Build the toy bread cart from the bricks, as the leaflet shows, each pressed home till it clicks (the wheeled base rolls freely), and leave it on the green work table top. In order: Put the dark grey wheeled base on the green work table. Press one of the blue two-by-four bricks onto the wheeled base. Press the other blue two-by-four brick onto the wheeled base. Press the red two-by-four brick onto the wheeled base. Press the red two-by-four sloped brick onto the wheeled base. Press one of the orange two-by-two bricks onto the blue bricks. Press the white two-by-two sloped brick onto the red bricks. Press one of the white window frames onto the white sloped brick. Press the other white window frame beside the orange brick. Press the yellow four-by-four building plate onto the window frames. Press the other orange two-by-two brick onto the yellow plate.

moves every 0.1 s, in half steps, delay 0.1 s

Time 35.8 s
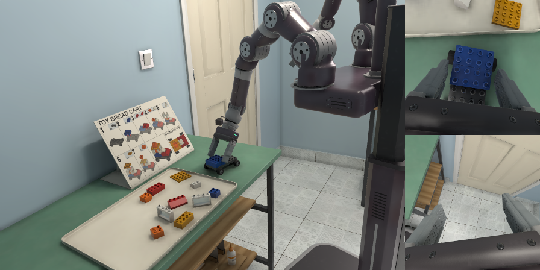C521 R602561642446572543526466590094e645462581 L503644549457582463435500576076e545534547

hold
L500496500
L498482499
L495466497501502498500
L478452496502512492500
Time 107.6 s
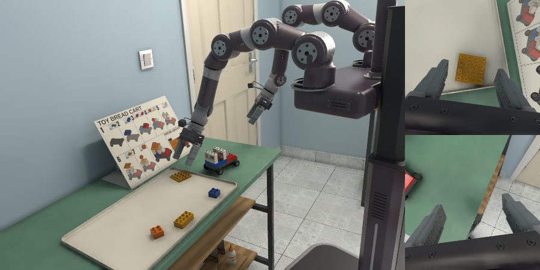C521 R544624612441581499505505600093e596511600 L467639538455582465438500578077e519530540

hold
L495510495
L488524491
L485538488
L485548488500500500500
L489546493
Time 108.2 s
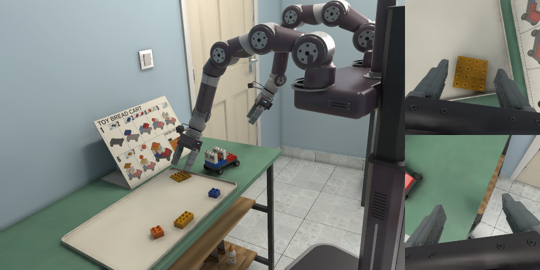C521 R544624612441581499505505600093e596511600 L464646536455582464437500578077e517536539

L497536497
L501522498
L502512501499500502460
L502504501500500500460
L502502501502500501460
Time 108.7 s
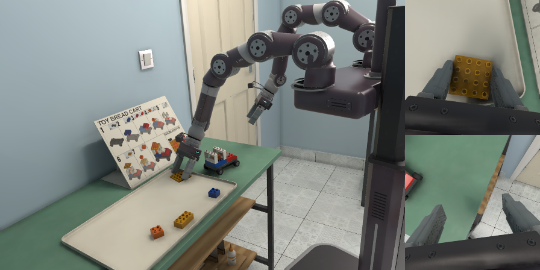C521 R544624612441581499505505600093e596511600 L462653536455582464437500578063e517545538

L502500499502500501490
L502502499500500500490
L502502499500500500490
hold
hold
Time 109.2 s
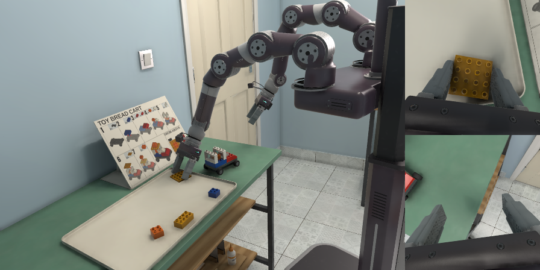C521 R544624612441581499505505600093e596512600 L462653536455582464438500578063e517546538

L502498499
L502486499
R502498501 L502468499
L504442501
L511426505
Re500502500 L533424517e509422521
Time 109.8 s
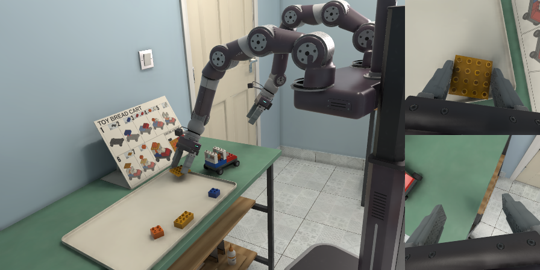C521 R544624612442581499505505600093e596511600 L463645536455582465438499578063e517538538

L556430529501498498500
L581442540501496498500
L599454542
L608462538499496498500
L610474529
